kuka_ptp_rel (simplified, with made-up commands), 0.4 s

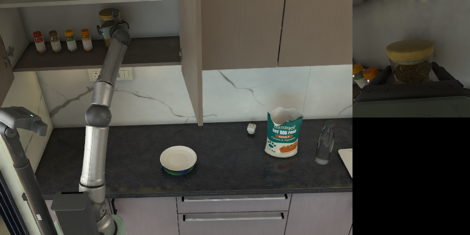R joints 20 23 9 43 -133 -47 134, 722 -54 671, 92 36 -15, 36 -93 1, 110. Torso joints 423. Camera -1010 -435 1452, 79 5 -61, 2 -100 -5

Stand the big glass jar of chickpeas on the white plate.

PTP_REL {A1 -0.57, A2 0.69, A3 -0.30, A4 -1.01, A5 -0.52, A6 -0.09, A7 0.58}
GRIP(69.7)
